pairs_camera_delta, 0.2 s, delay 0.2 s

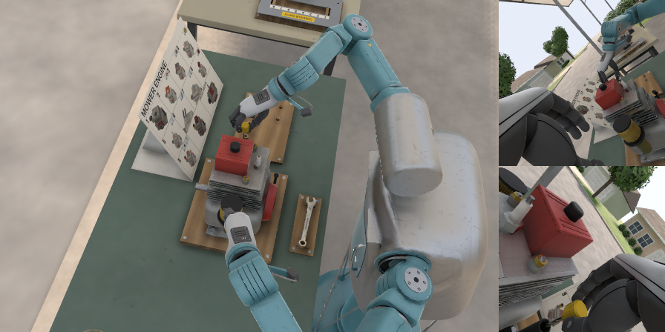R -12 -109 1525, -28 51 82, -91 14 -40, 20, tips 16 29 125, 21 64 125, 4 63 126. L -29 151 1176, -16 27 95, 19 95 -24, 41, tips 15 -19 125, 21 -74 126, 4 -74 125. Base. Camera 2169, 9 -58 -81

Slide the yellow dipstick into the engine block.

R: position x=-4 y=+24 z=+34 rotation rx=+0.0 ry=-0.1 rz=+0.0 grip=-16 thumb thumb_x=+0 thumb_y=+11 thumb_z=-2 index index_x=+0 index_y=-5 index_z=-1 middle middle_x=+0 middle_y=-4 middle_z=-1 | L: position x=+0 y=+0 z=+0 grip=-1 thumb thumb_x=+0 thumb_y=+0 thumb_z=+0 index index_x=+0 index_y=-1 index_z=+0 middle middle_x=+0 middle_y=+0 middle_z=+0
